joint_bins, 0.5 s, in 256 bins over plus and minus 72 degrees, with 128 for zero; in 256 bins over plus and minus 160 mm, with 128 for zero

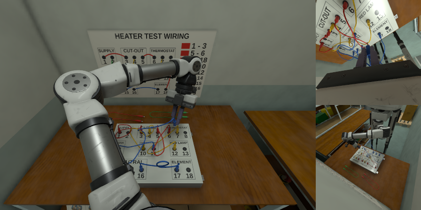R joints -40 113 89 102 52 108 -34, 630 -71 226, -39 20 -90, -49 -87 1, 12. Torso joints 673. Base. Head 0 39. Camera 256 0 616, 78 0 -63, 0 -100 0

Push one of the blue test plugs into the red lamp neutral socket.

159 119 155 119 133 128 139 0 128 128 128 128 128 128
